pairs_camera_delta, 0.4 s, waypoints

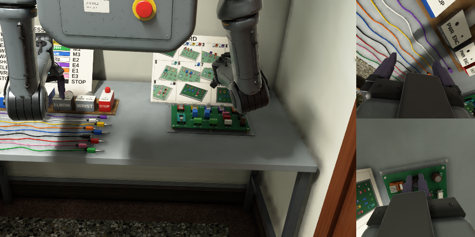R 251 -32 1452, 24 85 46, 1 47 -88, 17. L -473 -72 1345, -5 88 47, 76 -27 59, 94. Base. Camera 696, 5 -88 -47

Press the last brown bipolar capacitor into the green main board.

R: position x=+2 y=+6 z=+2 grip=-7 | L: position x=+0 y=+0 z=+0
